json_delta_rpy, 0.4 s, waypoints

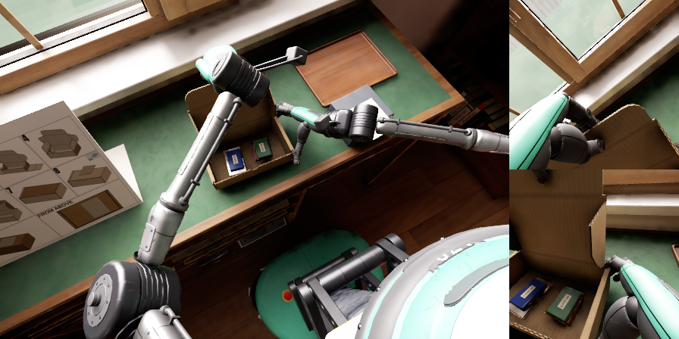R 463 -14 818, 3 64 -77, 100 -5 0, 96, tips 15 -33 109, 21 128 109, 4 124 113, -13 121 113, -28 115 94. L 555 66 988, 18 -1 -98, -98 6 -18, 1, tips 15 -38 125, 24 -54 126, 7 -54 127, -10 -40 66, -22 -39 59. Base. Camera 176 174 1476, 34 -12 -93, -45 -89 -5

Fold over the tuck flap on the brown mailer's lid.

{"right": {"position": {"x": 0.1, "y": 0.6, "z": -1.0}, "rotation": {"roll": 0.0, "pitch": 0.3, "yaw": -0.1}, "thumb": {"thumb_x": 0.3, "thumb_y": 2.7, "thumb_z": 1.3}, "index": {"index_x": -1.0, "index_y": -4.1, "index_z": 2.8}, "middle": {"middle_x": 0.0, "middle_y": -0.1, "middle_z": 0.1}, "ring": {"ring_x": -0.1, "ring_y": -0.1, "ring_z": 0.1}, "little": {"little_x": -0.8, "little_y": 2.2, "little_z": -2.9}}, "left": {"position": {"x": -10.6, "y": 1.3, "z": -0.5}, "rotation": {"roll": -0.5, "pitch": -6.9, "yaw": 0.0}, "grip": 0.00, "thumb": {"thumb_x": 5.1, "thumb_y": -34.6, "thumb_z": -18.7}, "index": {"index_x": -4.4, "index_y": 15.7, "index_z": -8.2}, "middle": {"middle_x": -2.1, "middle_y": 16.6, "middle_z": -11.0}, "ring": {"ring_x": 0.0, "ring_y": 0.0, "ring_z": -3.0}, "little": {"little_x": 1.0, "little_y": 0.0, "little_z": -3.0}}, "base": {"forward": 0.0, "left": -0.1, "turn_left": 0.0}}
